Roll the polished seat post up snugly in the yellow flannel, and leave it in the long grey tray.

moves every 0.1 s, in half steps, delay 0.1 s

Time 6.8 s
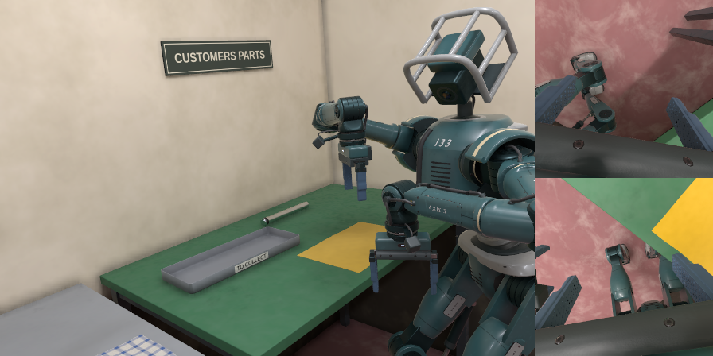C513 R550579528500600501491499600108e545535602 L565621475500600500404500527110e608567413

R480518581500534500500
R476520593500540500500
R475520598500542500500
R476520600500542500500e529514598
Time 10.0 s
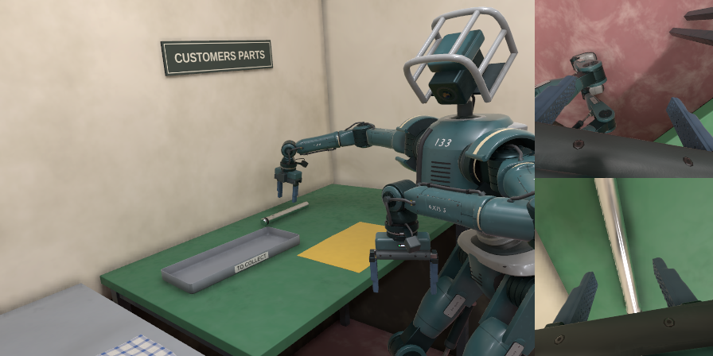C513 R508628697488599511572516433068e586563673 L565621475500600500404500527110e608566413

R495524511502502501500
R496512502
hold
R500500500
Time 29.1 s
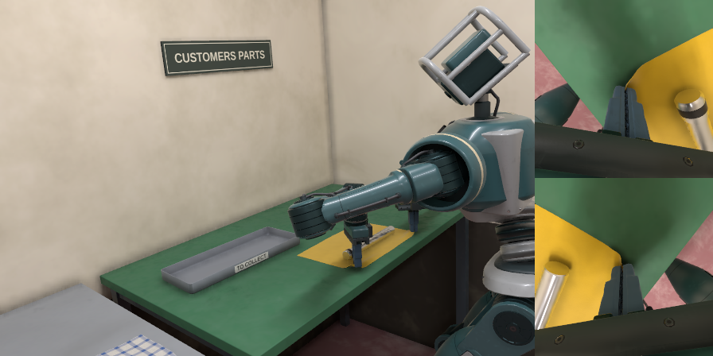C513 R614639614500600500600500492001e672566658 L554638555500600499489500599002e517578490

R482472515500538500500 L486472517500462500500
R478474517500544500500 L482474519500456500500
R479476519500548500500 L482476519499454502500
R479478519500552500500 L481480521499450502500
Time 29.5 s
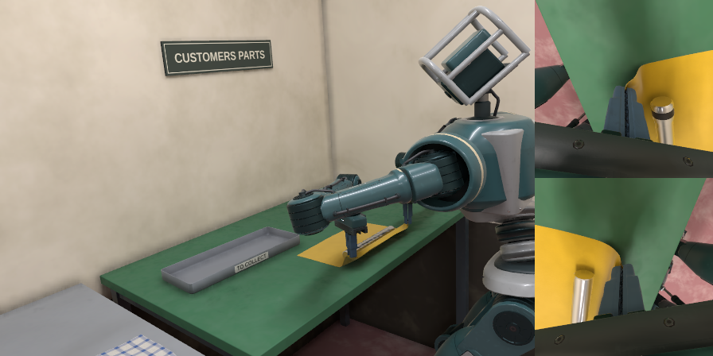C513 R611634617500600500594500465001e671564658 L551633558500600499462501592002e517577491

R476482520499554502500e490488500 L478484521502444501500
R477486523500556500500 L477486523502442501500
R478488521500558500500 L478488521502444501500
R481494521500558500500 L479494519500444503500e499496512
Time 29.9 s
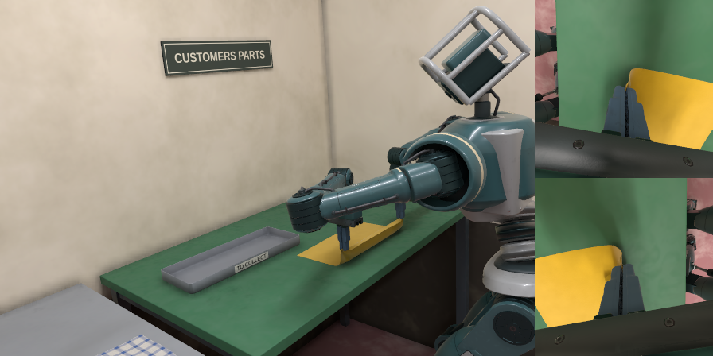C513 R605630622500600500567500425001e669562658 L545629563500600500423500564002e517576494

R481502521500556500500 L480502518499442502500e500498514
R482508519500556497500 L480508518497442498500e501506516
R485512518496556492500 L480512515493444495500e502506518
R487516515490552486500 L482516512486448492500
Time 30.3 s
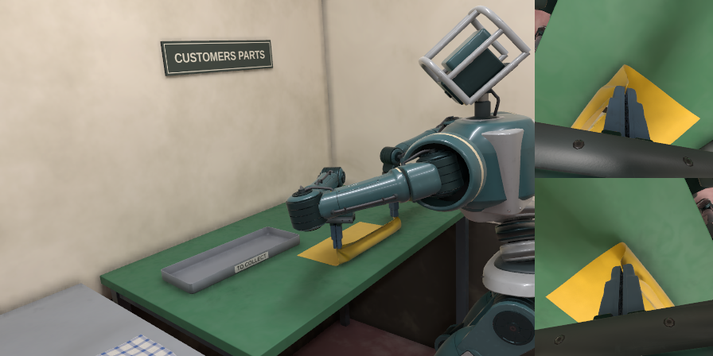C513 R601631627503600498529497404001e666563658 L541630567502600497403503525002e517577498

R491522513485550480500 L488520511479450488500
R493524510482546473500 L493524507473454483500
R495522504481540467500 L496524502468460480500
R500522497478532462500 L501522498464466477500
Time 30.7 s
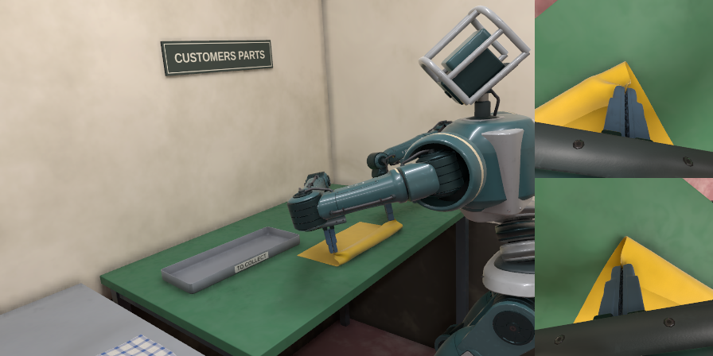C513 R599635629518597484495485401001e662566658 L539635569516597482401515492002e517579503

R505522493476526461500 L505520496463474476500
R505516493480520469500 L508516496469482478500e510508539
R503510495486512478511 L507510497479488485511e505494528
R502506497494506488500 L502504497490494493500e500488517
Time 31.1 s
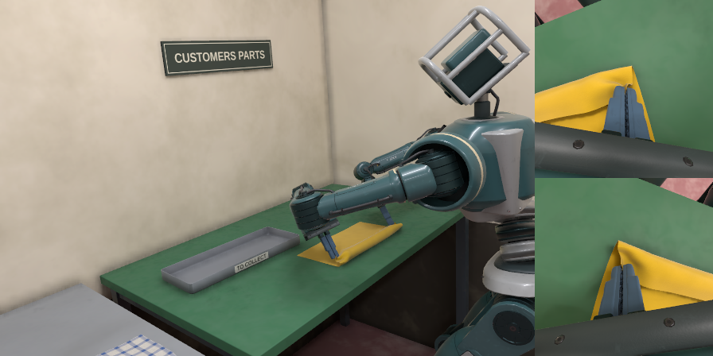C513 R600639628537586464472474408001e652571655 L540639568537585463409526469002e520582513

R501502498 L501502498497498498500
hold
L500500500
hold
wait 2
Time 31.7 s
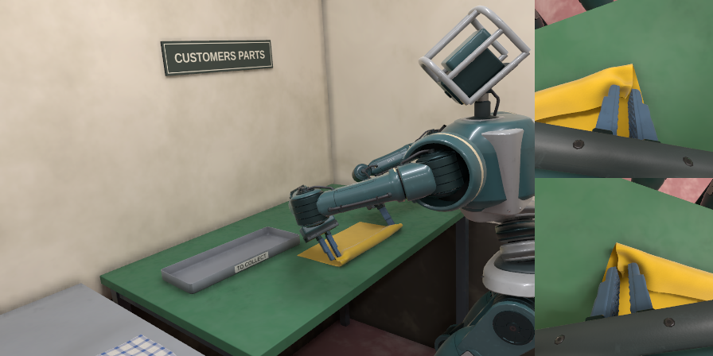C513 R600639627539584463470473408012e650572655 L540639568539584462410527467013e520581515

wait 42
R499498502 L499498502
R495488507 L492488504
R492478511499498502500 L487476508502502501500e497480508
R489468512501490506500 L488468511506508502500e494466508
R487464508505480513540 L492464514514518505540e494468498
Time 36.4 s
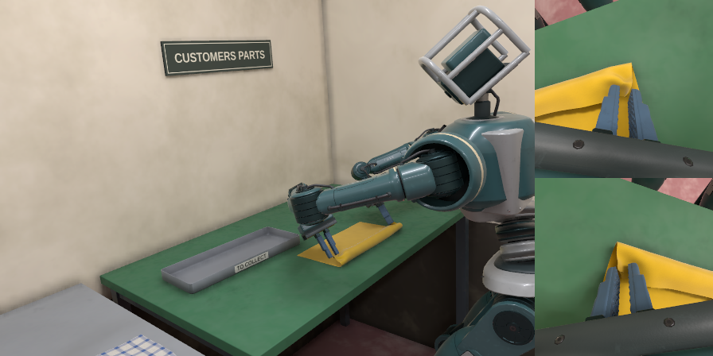C513 R599636629539584463472473408012e650570655 L538635569538584462409527468013e519577516

R489470495509466529540 L508472510528534510540e492474484
R492482480511452540540 L523482509538550512540
R494486471513444544533 L533488509543558515534
R492488470516442543527 L536490511545558517527
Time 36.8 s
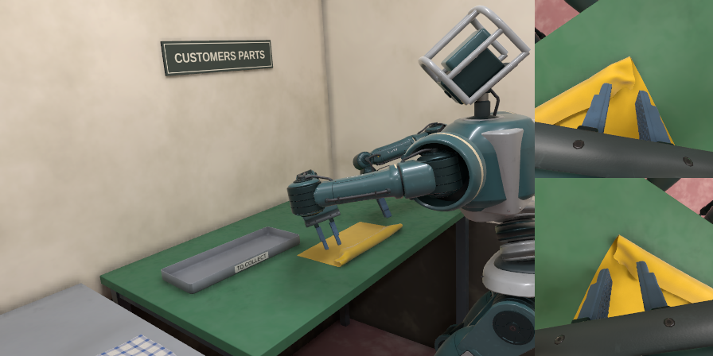C513 R597630627526594480506477403040e655566657 L541630572521594474403523503039e517572511

R492498470524444542500e520484502 L538498515540556523500
R493508468531446539500e510486502 L541506519537554531500e500500497
R495514469536448535500 L544514521535554537500e501500508
R495516469539450535500 L544516521534550539500e503500517
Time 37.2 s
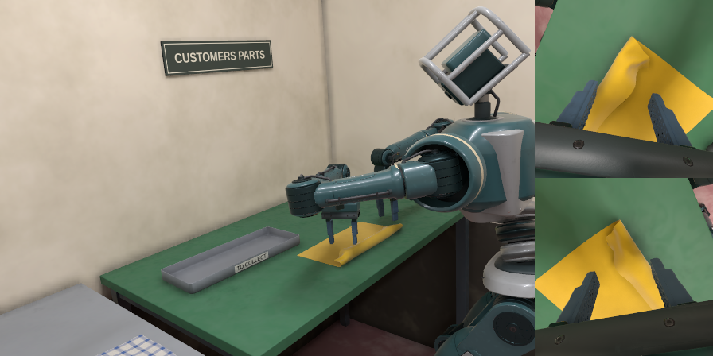C513 R595630621502600502546501411063e658563657 L549630574498600497410500543062e517572509

R494514474532460527500 L536514518527540531500
R495510482522474521500 L525508513518528523500
R497504490512486511500 L513504506509514511500
hold
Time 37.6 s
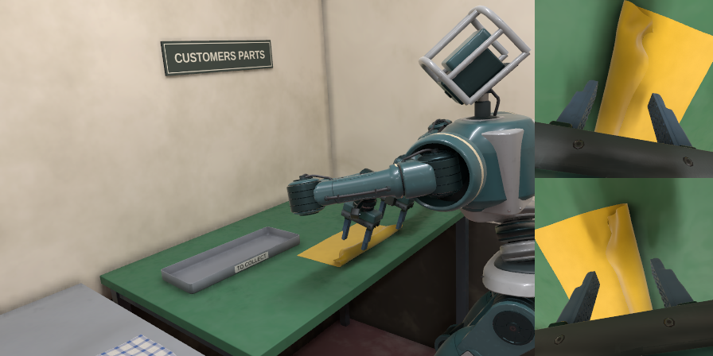C513 R594633615477595523567532433063e656564657 L557632578477595521431468565062e518573513

R499500502
hold
hold
hold
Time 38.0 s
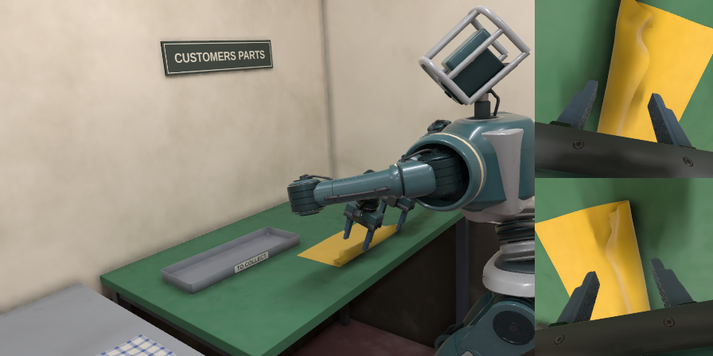C513 R594633615475594524568534435063e656564657 L558633578476594523433467566062e518573513

R499514502503500502500 L499514502502500504500
R498528503505500506497 L497526505505500506497
R497530505505500506500 L495528504507500507500
R497524505505500506493 L496522502507500507495
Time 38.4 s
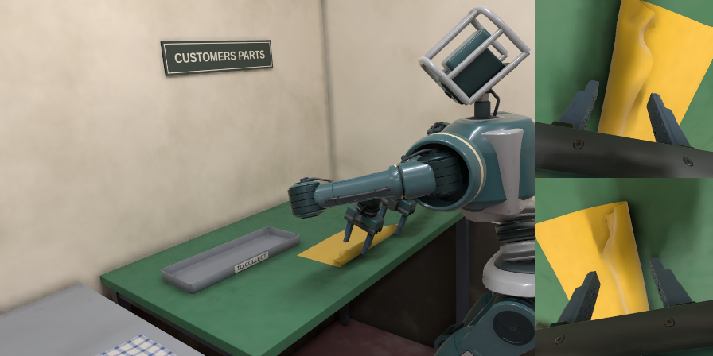C513 R594637615473593526567538436060e655566657 L557636579473593525433463565059e518575513

R496516502 L499516502
R500510500502500501469 L499510502502500501469
hold
hold
